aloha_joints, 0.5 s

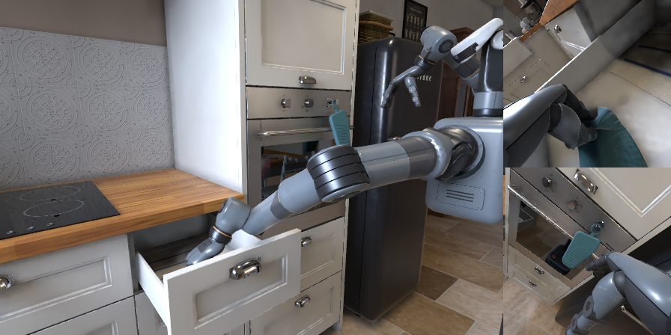R joints 120 91 -59 119 -71 101 -120, 343 -131 1216, 0 0 -100, 100 0 0, 96, tips 17 -13 122, 29 106 123, 6 107 125, -18 107 121. L joints 20 89 -53 93 49 -60 113, 488 622 728, 5 -7 -100, -16 -99 6, 5, tips 17 -31 124, 24 -53 126, 6 -53 126, -13 -48 121. Torso joints 555. Camera -194 946 1201, 79 -58 -19, -60 -80 -1
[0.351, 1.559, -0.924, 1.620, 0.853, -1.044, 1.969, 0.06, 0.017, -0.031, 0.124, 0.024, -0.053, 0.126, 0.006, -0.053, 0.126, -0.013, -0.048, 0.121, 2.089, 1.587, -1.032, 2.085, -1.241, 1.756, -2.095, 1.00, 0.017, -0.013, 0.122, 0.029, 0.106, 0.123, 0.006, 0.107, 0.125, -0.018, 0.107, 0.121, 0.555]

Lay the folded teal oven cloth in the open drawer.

[0.351, 1.551, -0.925, 1.602, 0.849, -1.036, 1.963, 0.00, 0.017, -0.041, 0.122, 0.023, -0.046, 0.124, 0.006, -0.049, 0.124, -0.013, -0.049, 0.121, 2.089, 1.587, -1.032, 2.085, -1.241, 1.756, -2.095, 1.00, 0.017, -0.013, 0.122, 0.029, 0.106, 0.124, 0.006, 0.107, 0.125, -0.018, 0.107, 0.121, 0.555]
